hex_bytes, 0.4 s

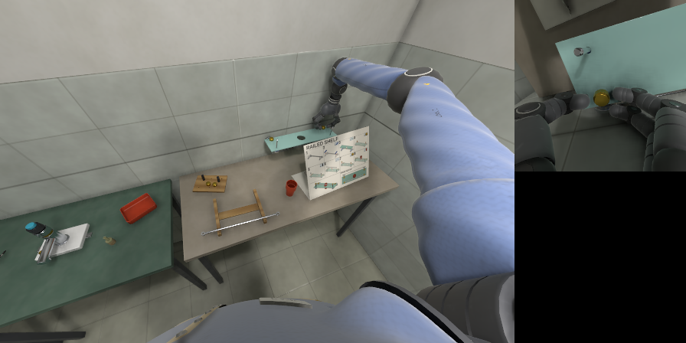R 424 624 955, 0 99 11, -100 0 -3, 32, tips 0 -28 158, 15 28 160, -15 26 160. Base. Camera 787, 0 74 68, 100 0 0

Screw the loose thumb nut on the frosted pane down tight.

8118058067FB7E77E3CB6800800800800800800800800800800800800
